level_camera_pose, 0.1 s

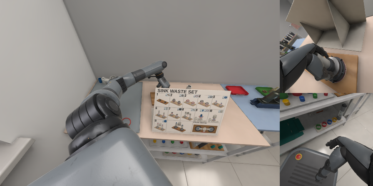R 152 986 -52, -52 85 8, 78 43 46, 96, tips 17 -13 122, 29 106 123, 6 107 125, -18 107 121. L 186 561 549, -1 100 1, -73 -1 68, 53, tips 17 -11 124, 27 -80 125, 6 -81 125, -13 -41 58. Base. Head 54 46. Camera 1464, 0 72 70, 100 0 0
R538746237448585508578543546096t500500500i500500500m500500500r500500500 L546640387499600501427499568053t500500500i500500500m500500500r500500500 B500500500 E500500

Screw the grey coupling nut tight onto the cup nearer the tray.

L547640387500600501405500530056t500502500i500498500m500498500r500501506 E499500
